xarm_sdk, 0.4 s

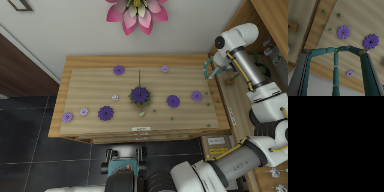R 577 -546 929, 0 -1 -100, 2 100 -1, 12, tips 0 -11 199, 12 7 200, -10 6 199. Base. Camera 175 -148 1587, 40 -3 -91, -4 -100 2
arm.set_servo_cartesian([576.9, -545.8, 929.1, -179.7, 0.3, 178.8])
arm.set_gripper_position(57)
arm.move_thumb(0.0, -11.5, 199.3)
arm.move_index(11.8, 7.0, 199.7)
arm.move_middle(-9.9, 5.8, 199.3)
base.move(0.0, 0.0, 0.0)

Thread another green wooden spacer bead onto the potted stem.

arm.set_servo_cartesian([561.6, -451.3, 1010.9, -179.9, 0.3, 180.8])
arm.set_gripper_position(0)
arm.move_thumb(0.0, -7.9, 198.2)
arm.move_index(7.1, 4.1, 198.0)
arm.move_middle(-5.5, 3.1, 198.1)
base.move(-0.1, -0.1, 0.0)
